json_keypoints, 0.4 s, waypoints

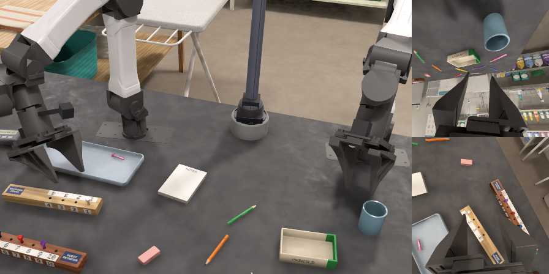R 365 -339 122, 43 38 -82, 87 -43 25, 62. L 313 233 118, 63 -19 -75, 50 84 21, 45. Camera 986 35 719, -79 -12 -61, -15 99 0
{"right": {"points": [313.8, -384.4, 220.1, 329.5, -321.6, 111.1, 400.6, -356.7, 131.9]}, "left": {"points": [237.7, 255.9, 208.3, 329.5, 260.5, 124.7, 297.0, 205.8, 111.2]}}

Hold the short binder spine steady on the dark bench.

{"right": {"points": [320.2, -448.1, 202.5, 313.7, -379.9, 95.8, 391.9, -400.5, 109.3]}, "left": {"points": [254.0, 134.5, 202.4, 336.6, 108.4, 115.4, 301.2, 70.9, 108.5]}}
